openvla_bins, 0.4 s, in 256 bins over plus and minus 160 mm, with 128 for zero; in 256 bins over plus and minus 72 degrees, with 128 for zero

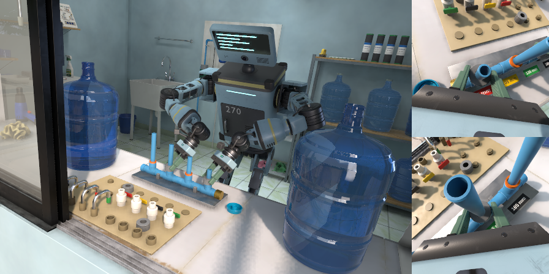R -161 129 1306, -66 74 -9, -45 -30 84, 47. L 11 175 1215, -66 75 -9, -47 -31 83, 46. Base. Camera 608, 10 -95 -29

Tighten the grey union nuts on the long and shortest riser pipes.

127 128 127 135 66 109 139 127 129 128 134 66 109 127 128 128 128
